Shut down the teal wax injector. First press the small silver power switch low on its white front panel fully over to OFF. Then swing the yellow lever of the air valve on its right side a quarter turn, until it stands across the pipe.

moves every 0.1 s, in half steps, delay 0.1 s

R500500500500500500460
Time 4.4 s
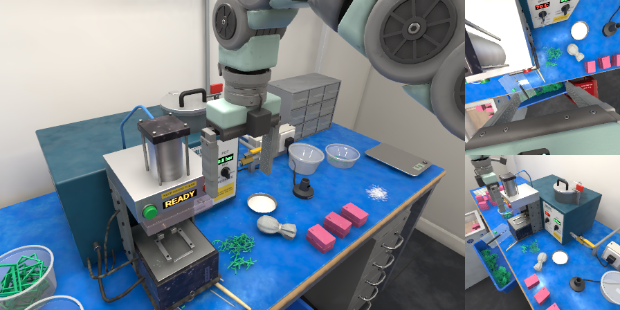C531 R505580351500600500581500558110e539511308

R504502501500496500460
R510502501498488499460
R519506500496480501460
R525512499494472500460
R529522501494468500460
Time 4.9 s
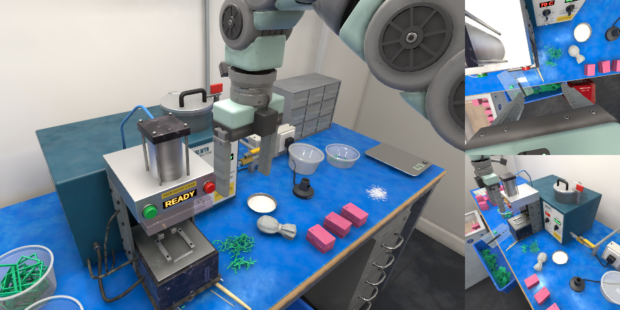C531 R509582351500600497572502569082e540514309

R529526507495464503460e514500502
R529534515497464503461e516500503
R529546521501464503500e513520506
R527558542511466504500e508554500
R524566558520470502500
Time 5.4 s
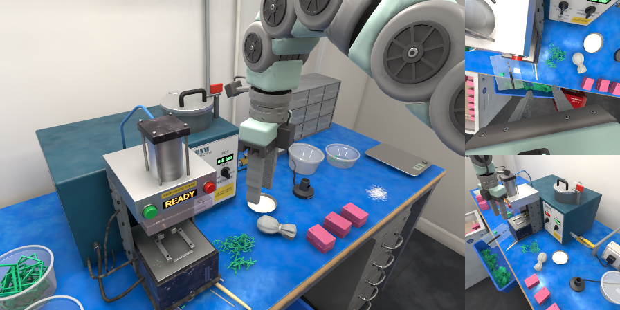C531 R516593357498600497546504589037e544520311

R519568569527474502500
R510564570533478502500
R505558560535480502500
R499554550537482503500e509588457
R497550537534480504500e515584452
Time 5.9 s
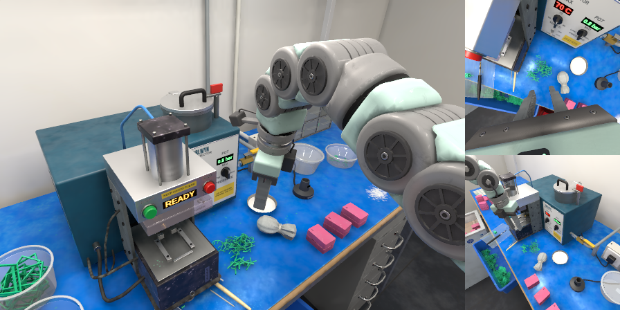C531 R519609373495597522527480594034e545541306

R493546523532476504500
R497538510527480502500
R495518503518486503500
R497506503513492504500e517528478
R499500510511496504500e533542495
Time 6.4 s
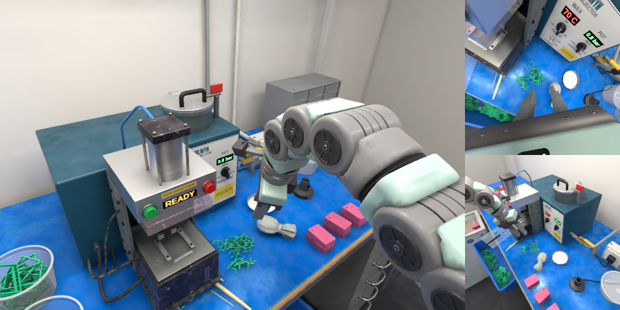C531 R518617376487591539513463592034e551555297

R500510500508494500500e550564513
R499520491506490500500e552562514
R496524484504490499500e542546507
R497518489506488500500e546538508
R499516491510484501500e567546512
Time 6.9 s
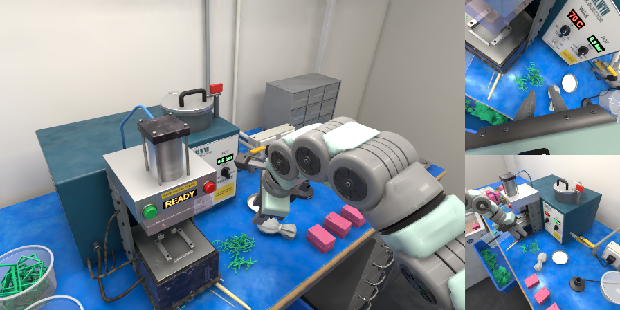C531 R518620374484588544505456590034e563568299

R505526485512480502500e581556521
R505532476515474500500e586560518
R507532471517470499500e588562513
R510532468517468499500
R510528468517466499500
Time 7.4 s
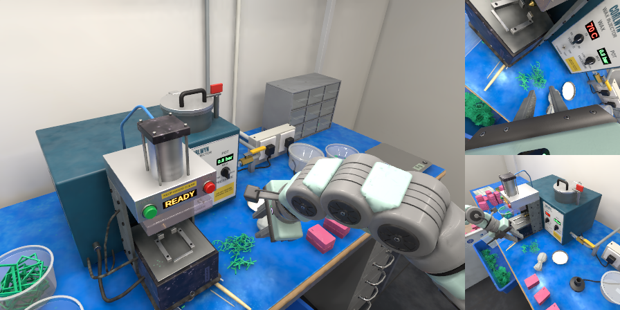C531 R519626369476582552487444582034e579580302

R511524472517468499500
R513520473519468500500
R513520471521468500500e565564480
R514522469520468502500e558578474
R509516469519470506500e562564469
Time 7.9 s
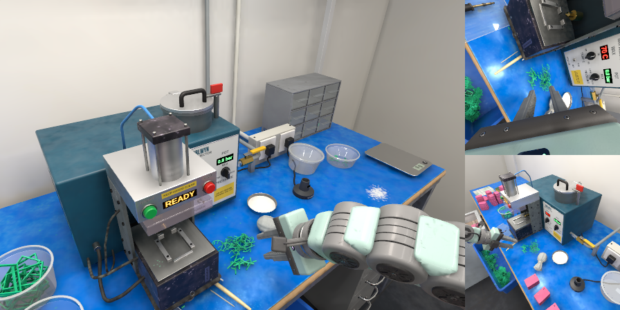C531 R523633359460572557462430561034e601596297

R509514471519474508500
R510514474514480509500
R507508477510484509500
R504504487506492506500
R503502497503496503500
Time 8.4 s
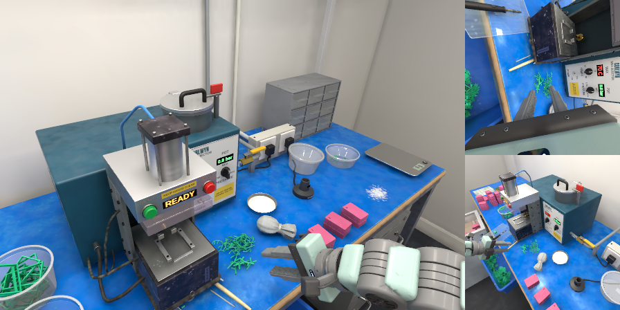C531 R524636353447562557458422546034e613602292

hold
hold
hold
B503499501
R500500500 B510494504
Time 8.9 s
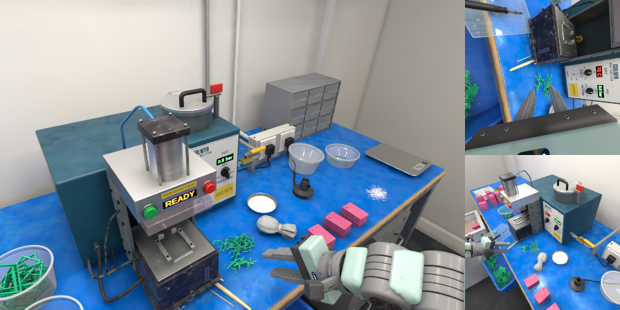C531 R525636353446562557458421545034e615603291

B521488507
B532483510
B542479514
B548475517
B552473518
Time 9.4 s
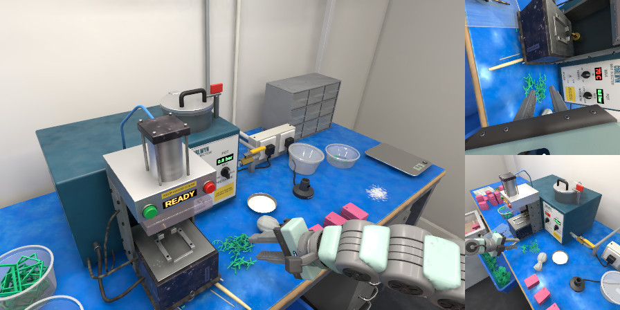C531 R516636366444561555456421543034e610603305

B554472518
B554472518
B551473517
B546476515
B538480513
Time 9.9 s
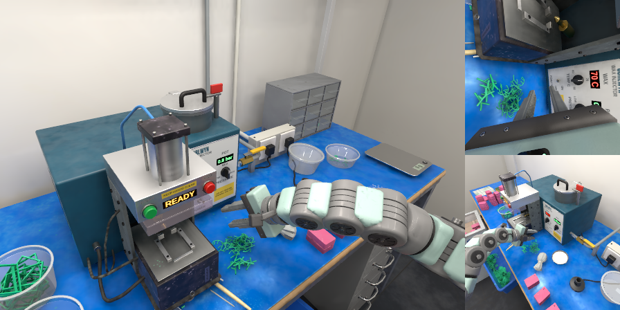C531 R499636393440561551453421540034e596603341

B529485510
B518490506
B507496503
hold
hold
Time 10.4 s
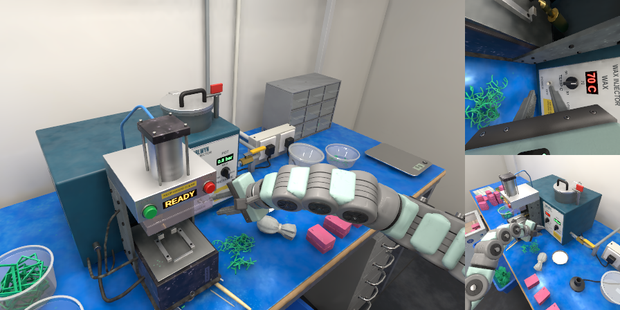C531 R493636399439562549452421539034e591603351

hold
hold
hold
R489504506
R478508510
R473508512500502500500
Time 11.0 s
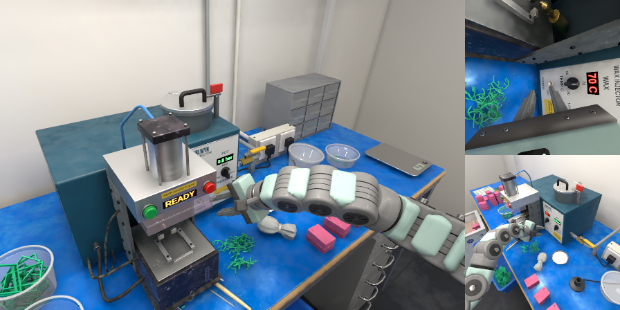C531 R492637400439562549452421539034e589603351

R473508510
R479508512
R487508514
R492510512
R495516506
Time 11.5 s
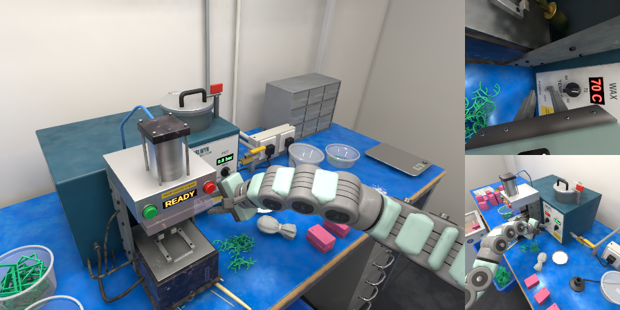C531 R487639404439562550452421539034e584604351

R498520504
R501522503
R500518500
R500516500
R498510499
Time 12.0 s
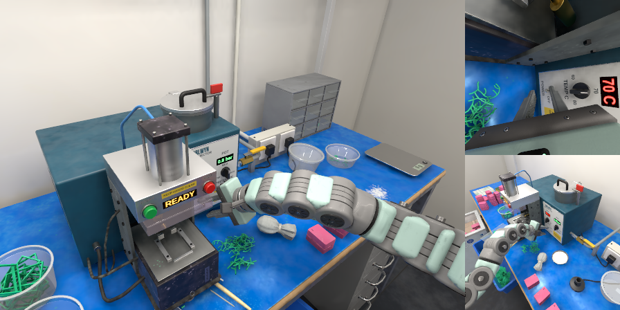C531 R486643405439562550452421539034e583606351

R500508500
hold
R500500500
hold
hold
R510496483
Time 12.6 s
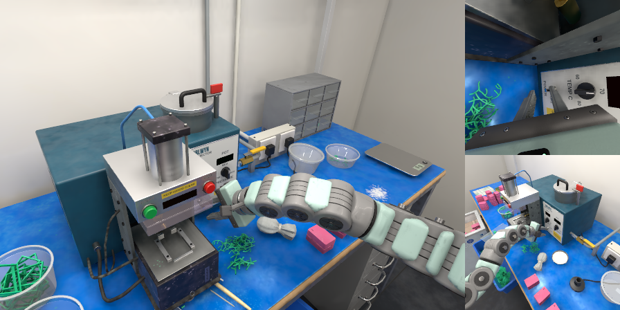C531 R486645405439562550452421539034e583607350

R523490469500500500467
R543484465
R554478474498500499500
R565478508494504495500
R573476543491508491500e537480520
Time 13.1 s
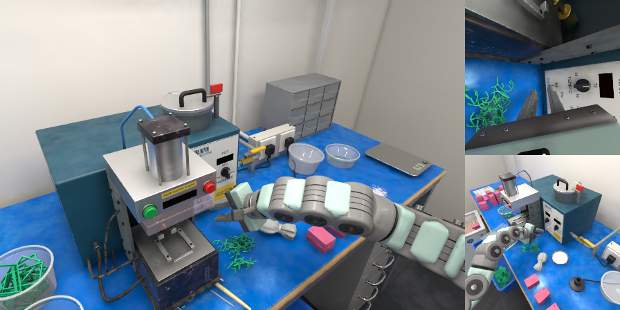C531 R496641398440562550452422540017e594604349

R576474569491508491500e531484528
R579474572491508491500e530476534
R576472573491508491500e529468538
R576474573489508490500
R569470579489510490500
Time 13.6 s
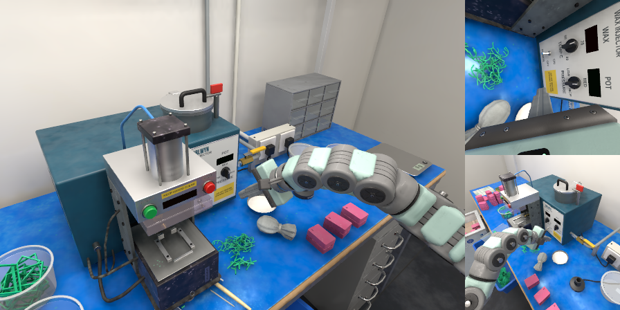C531 R516634415449571548449429550000e602598358

R561470583490510489500
R545466589492510490500
R533468595492510490500
R518464599493510490500
R506464600493510490500
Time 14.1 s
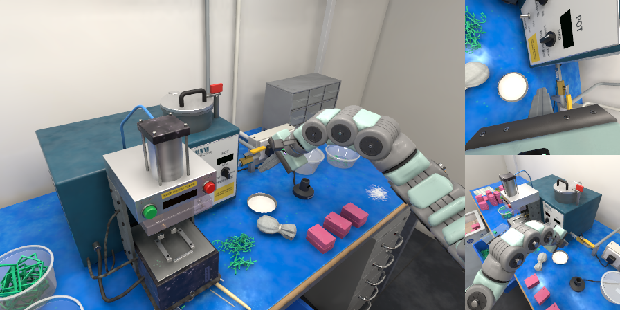C531 R528627436458579545448438559000e599589369

R499468592493510490500
R494470585495510491500
R492474580495510491500
R490478573495508491500e404434539
R489492561495506491500e423442537
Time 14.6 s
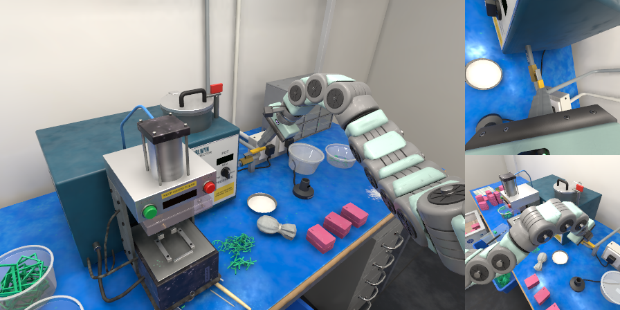C531 R529619460465584541449446567000e576573382

R494510550499506493500
R491530533
R491544520502502496500
R494544513
R494534508
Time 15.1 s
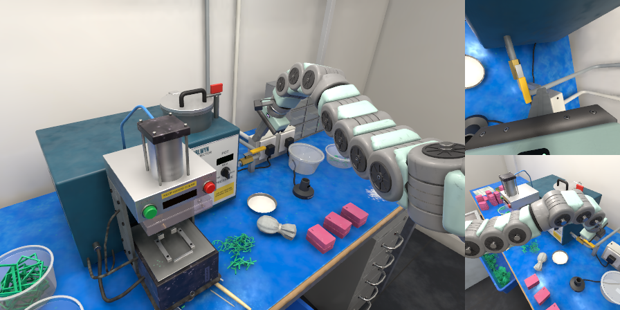C531 R526623472470587539449450570000e563563390

R497524505
hold
hold
hold
R509500491
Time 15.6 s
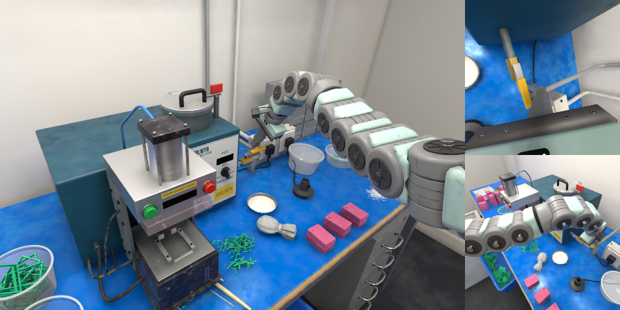C531 R525628473471587540449450570000e562565390

R517500482
R524502476
R523504473
R526502468
R530504459
